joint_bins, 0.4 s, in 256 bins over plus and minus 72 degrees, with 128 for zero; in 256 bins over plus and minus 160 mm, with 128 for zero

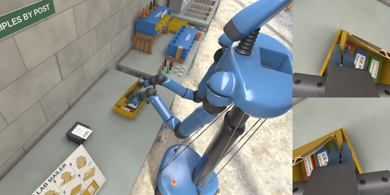R joints -11 3 112 -16 -71 30, 594 -175 159, 72 -13 -68, -29 -95 -12, 7. L joints -27 11 102 -22 -71 38, 608 35 157, 73 3 -68, 15 -98 12, 7. Torso joints 704. Base. Camera 204 962 1207, 20 -69 -70, -93 -36 9

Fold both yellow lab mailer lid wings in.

124 107 118 95 186 159 17 123 109 120 90 177 162 17 128 128 128 128
